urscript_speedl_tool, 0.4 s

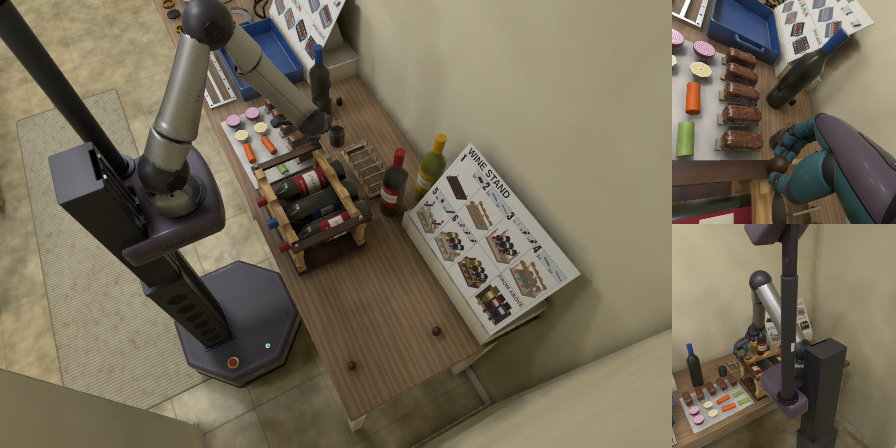R -83 1061 893, 2 100 0, 6 0 100, 17, tips 16 32 124, 24 64 125, 6 63 125, -10 42 56, -22 42 51. Base. Camera 1255, -2 87 49, 100 2 0

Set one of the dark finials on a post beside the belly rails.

speedl(in_tool([-0.002, 0.000, 0.004, 0.00, 0.00, 0.00]), a=5)
rq_move(183)
set_thumb([-0.003, -0.039, 0.008])
set_index([0.003, 0.029, 0.004])
set_middle([0.001, 0.028, 0.005])
set_ring([0.000, 0.000, 0.000])
set_little([0.000, 0.000, 0.000])
set_base([0.000, 0.000, 0.000])
